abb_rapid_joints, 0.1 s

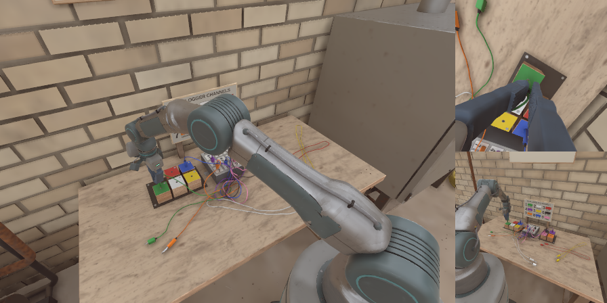R joints -21 62 56 0 59 101, 722 259 115, 4 1 -100, 99 17 4, 7. Torso joints 283. Base. Camera 45 324 760, 66 -40 -64, -54 -84 -3
MoveAbsJ [-20.6,62.4,56.4,-0.2,58.9,101.1], vmax, fine, tool0;
g_MoveTo 6.5;
Set_torso [282.6];
Set_base [0.0,0.0,0.0];

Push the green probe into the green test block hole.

MoveAbsJ [-20.7,63.3,56.6,-0.3,58.4,101.1], vmax, fine, tool0;
g_MoveTo 0.0;
